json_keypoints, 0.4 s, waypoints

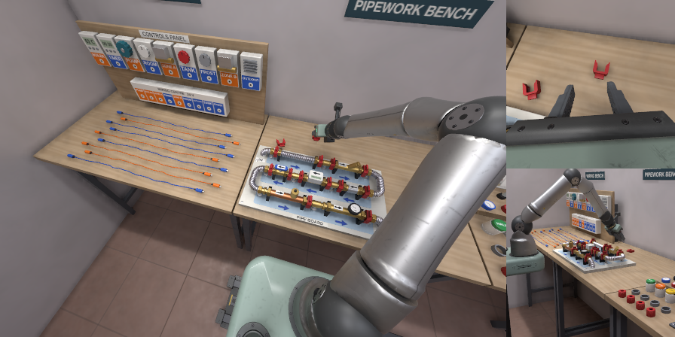R 698 52 108, 63 21 -75, 29 -96 -3, 52. Base. Camera 3 171 706, 57 16 -81, 27 -96 0
{"arm": {"points": [622.5, 26.6, 197.9, 687.8, 85.9, 109.0, 708.2, 17.3, 107.1]}, "base": [0.0, 0.0, 0.000]}

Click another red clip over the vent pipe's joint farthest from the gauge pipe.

{"arm": {"points": [676.8, 51.8, 169.8, 754.2, 87.2, 78.0, 754.0, 15.6, 78.2]}}
